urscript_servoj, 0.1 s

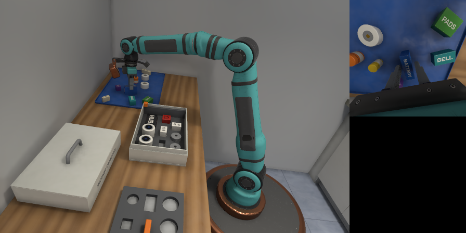R joints 13 16 89 0 75 -45, 791 -176 875, 0 0 -100, -53 85 0, 36. Base. Camera 322 850 1442, 16 -82 -55, -96 -26 12
servoj([0.2355, 0.2782, 1.5506, -0.0012, 1.3120, -0.7939])
rq_move(172)
set_base([0.000, 0.000, 0.0000])

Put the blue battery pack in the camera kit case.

servoj([0.2357, 0.2782, 1.5540, -0.0010, 1.3084, -0.7941])
